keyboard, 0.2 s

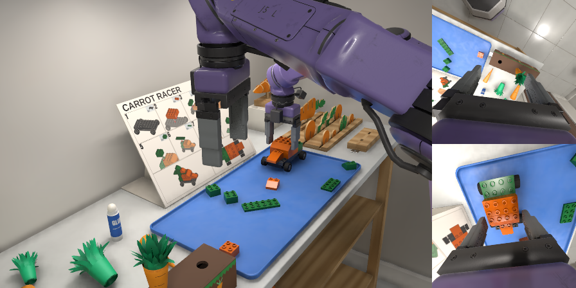R 178 494 1137, 0 100 0, 79 0 -61, 76. L 4 244 566, 0 100 0, -40 0 -91, 94. Camera 574, -2 40 92, 100 5 0

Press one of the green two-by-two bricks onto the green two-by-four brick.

R> a5 r19 s6 e1
